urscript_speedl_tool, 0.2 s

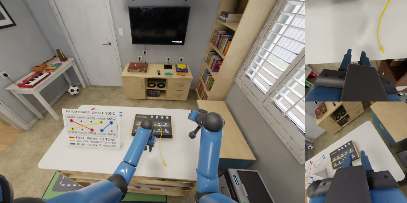R 232 521 430, 2 71 70, 92 27 -30, 30. L -32 787 368, -1 99 -16, 94 -5 -33, 30. Base. Camera 883, 0 68 73, 100 0 0

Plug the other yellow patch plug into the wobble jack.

speedl(in_tool([0.000, 0.000, 0.000, 0.00, 0.00, 0.00]), a=5) # right
rq_move(175) # right
speedl(in_tool([0.015, 0.088, 0.029, -0.23, -0.26, -0.65]), a=5) # left
rq_move(174) # left
set_base([0.000, 0.000, 0.00])
